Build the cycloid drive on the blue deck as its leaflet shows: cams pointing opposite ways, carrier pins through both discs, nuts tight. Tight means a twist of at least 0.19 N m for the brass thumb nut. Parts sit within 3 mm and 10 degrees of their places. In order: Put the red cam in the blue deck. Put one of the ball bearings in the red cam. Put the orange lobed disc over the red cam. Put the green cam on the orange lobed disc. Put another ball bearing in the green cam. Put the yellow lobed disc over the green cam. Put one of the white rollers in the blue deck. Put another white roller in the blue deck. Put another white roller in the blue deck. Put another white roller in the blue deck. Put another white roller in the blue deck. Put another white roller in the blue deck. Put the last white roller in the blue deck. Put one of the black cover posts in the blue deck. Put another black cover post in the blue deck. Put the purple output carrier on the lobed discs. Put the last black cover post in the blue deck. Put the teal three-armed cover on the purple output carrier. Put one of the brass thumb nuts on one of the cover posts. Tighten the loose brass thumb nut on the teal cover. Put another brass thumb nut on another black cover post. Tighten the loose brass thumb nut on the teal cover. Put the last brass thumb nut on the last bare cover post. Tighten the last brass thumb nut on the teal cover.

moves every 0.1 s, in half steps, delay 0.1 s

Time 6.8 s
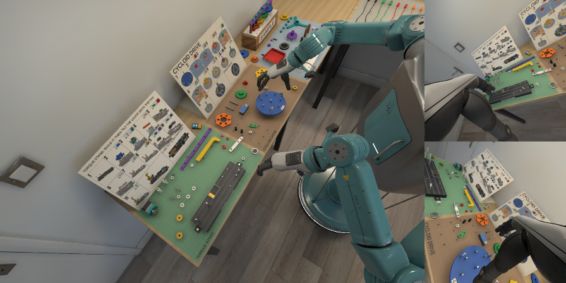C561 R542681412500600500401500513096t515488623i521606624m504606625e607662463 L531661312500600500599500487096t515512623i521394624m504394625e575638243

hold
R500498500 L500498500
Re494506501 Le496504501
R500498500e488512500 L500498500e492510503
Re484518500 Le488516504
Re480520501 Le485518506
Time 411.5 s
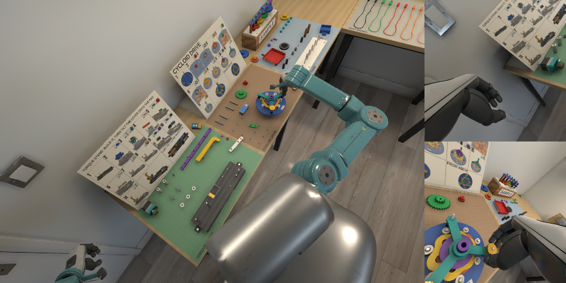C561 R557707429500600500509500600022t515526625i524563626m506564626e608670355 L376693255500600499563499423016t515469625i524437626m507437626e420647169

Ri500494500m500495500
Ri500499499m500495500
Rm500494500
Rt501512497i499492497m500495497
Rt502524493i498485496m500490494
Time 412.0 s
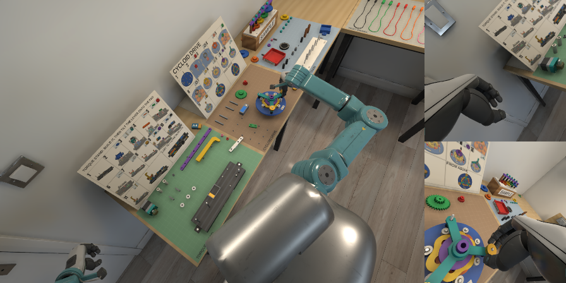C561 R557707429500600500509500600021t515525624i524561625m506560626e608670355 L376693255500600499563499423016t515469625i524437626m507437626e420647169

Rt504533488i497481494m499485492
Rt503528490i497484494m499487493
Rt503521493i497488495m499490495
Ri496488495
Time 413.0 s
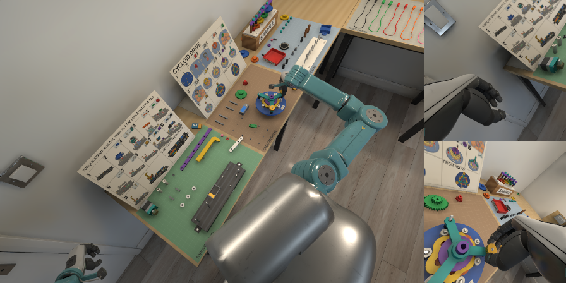C561 R557707429500600500517500599016t514528624i525558626m506560625e607669356 L376693255500600499563499423016t515469625i524437626m507437626e420647169

R500500500500536500500t505526491i496485494
R500500500500538500500t504521493i497488495m500490495
R500498500500538500500t505521493
R500498500500538498500t507524492i497486495m499488495
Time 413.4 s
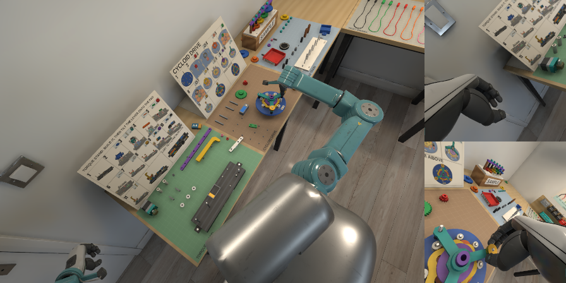C561 R557707429499600500542500591016t512528624i524558625m507561625e604666360 L376693255500600499563499423016t515469625i524437626m507437626e420647169

R500500500500538498500t508527490i497485494m498486493
R502500500500538500500t509530488i497484493m498485492
R502498498500532500500
R502498498500522500500m500485493
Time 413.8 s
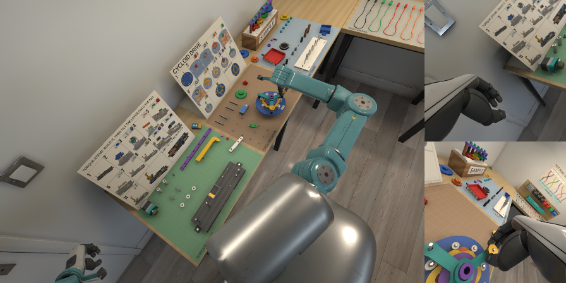C561 R557707429500600500564500577015t512529623i524557625m506560625e599663364 L376693255500600499563499423016t515469625i524437626m507437626e420647169

R500498500498516500500
R500498500498514500500
R500498500500512500500
R500498500500512500500t511530489i496484493
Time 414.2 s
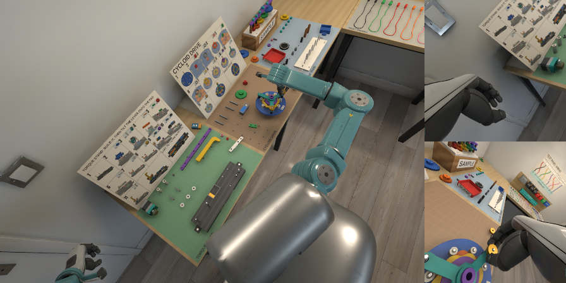C561 R557707429499600500571500570015t511529623i524557625m507561625e597661366 L376693255500600499563499423016t515469625i524437626m507437626e420647169

R500498498500514500500
R500500498500514500500
R500500498500512500500
R500498498500512500500t512530488
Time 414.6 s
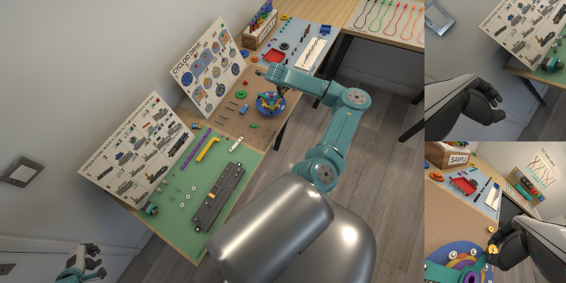C561 R557707429499600500577500563015t511528624i523557625m507561625e595660368 L376693255500600499563499423016t515469625i524437626m507437626e420647169

R500498498500514500500
R500500498500514500500
R500500498500514500500
R500498498498514500500t513531488
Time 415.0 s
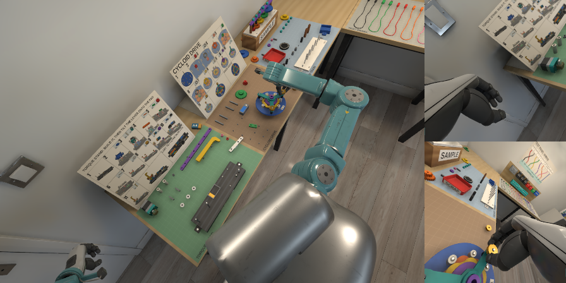C561 R557707429499600501583500556015t511528624i523557625m507561625e594659369 L376693255500600499563499423016t515469625i524437626m507437626e420647169

R500498498498514500500
R498500498500512500500
R500500500500500500500
Rt514531488
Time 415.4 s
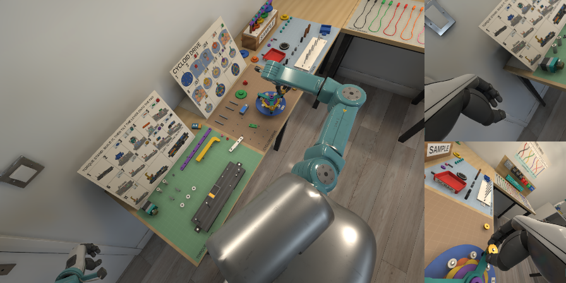C561 R557707429500600500586500551015t512528624i523557625m507561625e592659370 L376693255500600499563499423016t515469625i524437626m507437626e420647169

hold
hold
hold
R500498500500504500500
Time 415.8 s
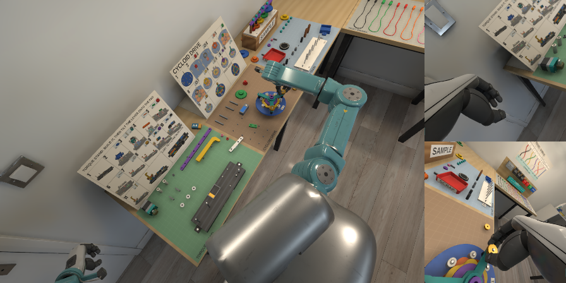C561 R557707429500600500585500552016t513528624i523557625m507560625e593659369 L376693255500600499563499423016t515469625i524437626m507437626e420647169

R500498498500514500500
R500500498500522500500
R500500500500518500500
hold
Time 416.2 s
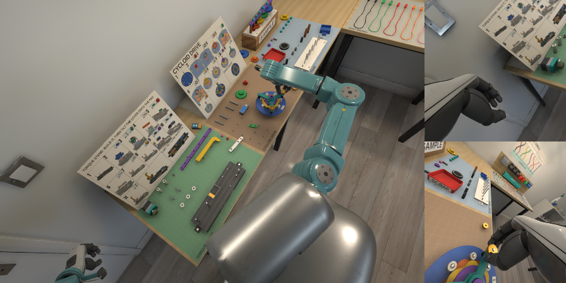C561 R557707430499600501590500543007t526535622i522555625m507560625e590658371 L376693255500600499563499423016t515469625i524437626m507437626e420647169

R499498494t498521491i498484493m498484492
Rt492510496i498486495m498486494
Rm498486494
R497498496500500500500t492511495i497486495m499486494
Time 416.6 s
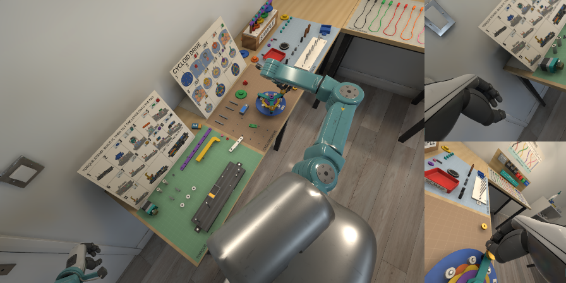C561 R558707430500600501591500542000t527549618i521551624m505555624e590658371 L376693255500600499563499422016t515469625i524437626m507437626e420647169

Rt493512494i498485494m500485493
Rt494514493i499485494m501485493
Ri501484493
Rt494513493
